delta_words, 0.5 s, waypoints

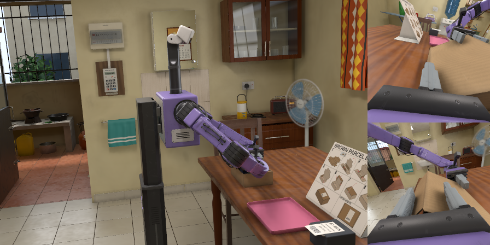R 301 572 1975, -17 -2 99, 99 0 17, 68. L 413 630 2110, 16 14 -98, -99 0 -16, 0. Base. Camera 1476, -1 18 98, 100 6 0

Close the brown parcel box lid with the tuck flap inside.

R right 10 down 9 away 2 tipaway 3 tipright 14 close 15 L left 1 down 11 tipaway 1 B500500500
